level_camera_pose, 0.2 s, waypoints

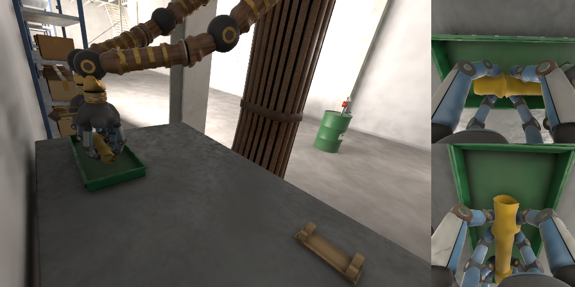R -436 344 695, 2 100 0, 100 -2 -5, 39, tips 0 -28 178, 29 9 177, 5 31 178, -25 -5 177. L -352 341 598, 1 100 0, -100 1 5, 39, tips 0 31 178, 26 7 176, -7 -28 177, -30 -6 178. Base. Camera 1199, 5 40 91, 99 -11 0
R391586424502600500600498495039t500500500i500500500m500500500r500500500 L412585399501600500400501505039t500500500i500500500m500500500r500500500 B500500500

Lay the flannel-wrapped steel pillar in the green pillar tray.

R391591424500600500600500495025t500514493i480491490m495478489r518505490 L412590400500600500400500505024t500485493i483493491m507519490r522506489
